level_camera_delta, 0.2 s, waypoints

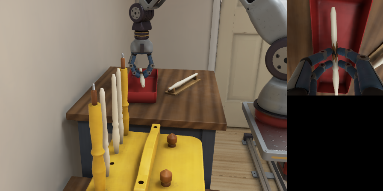R -9 367 1204, 0 100 0, 100 0 5, 9, tips 18 -13 145, 18 12 144, -18 14 145, -18 -14 145. Base. Camera 1191, 0 36 93, 100 0 0

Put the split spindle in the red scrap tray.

R498542504500500500491t500509496i500487494m500484493r500515493 B500501500
